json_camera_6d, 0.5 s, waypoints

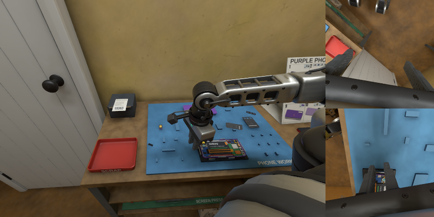R 111 127 500, 0 77 64, -32 -60 73, 19. L -272 106 142, 0 77 64, -82 37 -44, 110. Base. Head -35 39. Camera 478, 0 -77 -64
{"right": {"position": [0.111, 0.127, 0.500], "rotation": [-0.947, 0.203, -0.250, -0.322, -0.603, 0.730], "gripper": 0.019}, "left": {"position": [-0.272, 0.106, 0.142], "rotation": [0.574, 0.521, -0.631, -0.819, 0.365, -0.443], "gripper": 0.110}, "base": [0.000, 0.000, 0.000], "head": [-0.611, 0.689]}

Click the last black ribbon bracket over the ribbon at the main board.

{"right": {"position": [-0.004, 0.115, 0.517], "rotation": [-0.611, 0.507, -0.608, -0.791, -0.390, 0.471], "gripper": 0.029}, "left": {"position": [-0.272, 0.107, 0.142], "rotation": [0.574, 0.521, -0.632, -0.819, 0.365, -0.443], "gripper": 0.110}, "base": [0.000, 0.000, 0.000], "head": [-0.609, 0.689]}
